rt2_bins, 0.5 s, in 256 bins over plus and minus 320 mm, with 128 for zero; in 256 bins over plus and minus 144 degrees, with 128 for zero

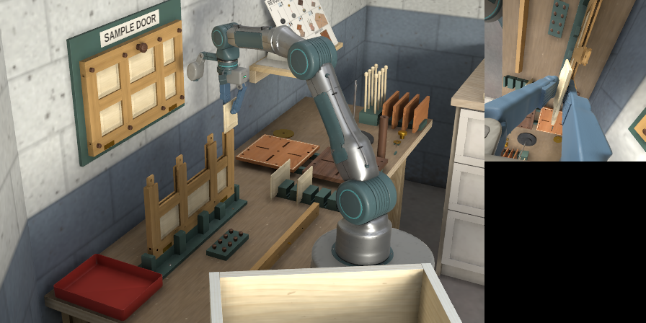R 585 -245 390, 0 0 -100, 100 -3 0, 13. Base. Camera -508 1792 1310, 41 -80 -43, -89 -45 0

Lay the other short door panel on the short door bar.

0 134 128 128 128 128 128 254 128 128 128
